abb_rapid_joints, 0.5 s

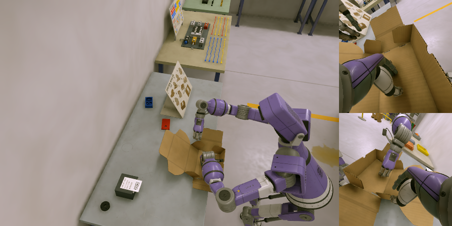R joints 99 16 -51 55 90 -93 -65, 584 -46 915, -6 -1 -100, -17 99 0, 21, tips 15 32 123, 21 65 125, 4 70 125, -13 67 121. L joints 96 46 -84 105 75 -58 -2, 467 97 803, -15 15 -98, -47 86 20, 43, tips 15 -18 125, 21 -76 125, 4 -76 125, -12 -77 121. Torso joints 387. Base. Camera 327 1020 2202, 30 -64 -71, -90 -44 2
T_ROB_R: MoveAbsJ [99.0,15.8,-50.7,55.0,89.6,-92.8,-65.3], vmax, fine, tool0;
T_ROB_R: g_MoveTo 20.6;
T_ROB_R: Set_thumb [15.3,31.7,123.4];
T_ROB_R: Set_index [21.1,64.9,124.5];
T_ROB_R: Set_middle [4.3,69.6,125.1];
T_ROB_R: Set_ring [-12.6,67.1,121.3];
T_ROB_L: MoveAbsJ [96.0,45.9,-84.4,105.1,75.3,-58.2,-1.9], vmax, fine, tool0;
T_ROB_L: g_MoveTo 43.0;
T_ROB_L: Set_thumb [15.1,-17.9,124.6];
T_ROB_L: Set_index [21.3,-75.7,125.3];
T_ROB_L: Set_middle [3.9,-75.9,125.1];
T_ROB_L: Set_ring [-12.4,-76.7,121.4];
Set_torso [387.4];
Set_base [0.0,0.0,0.0];

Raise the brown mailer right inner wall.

T_ROB_R: MoveAbsJ [99.3,7.7,-52.3,38.8,87.9,-91.7,-75.5], vmax, fine, tool0;
T_ROB_R: g_MoveTo 25.1;
T_ROB_R: Set_thumb [14.7,26.7,124.7];
T_ROB_R: Set_index [21.1,66.7,125.1];
T_ROB_R: Set_middle [4.3,66.8,125.6];
T_ROB_R: Set_ring [-12.7,67.0,121.3];
T_ROB_L: MoveAbsJ [95.6,45.4,-85.0,103.8,75.8,-58.7,-2.4], vmax, fine, tool0;
T_ROB_L: g_MoveTo 50.6;
T_ROB_L: Set_thumb [14.5,-17.5,124.6];
T_ROB_L: Set_index [21.4,-75.9,125.3];
T_ROB_L: Set_middle [3.9,-91.3,129.1];
T_ROB_L: Set_ring [-12.4,-76.8,121.4];
Set_base [-0.1,0.0,0.0];
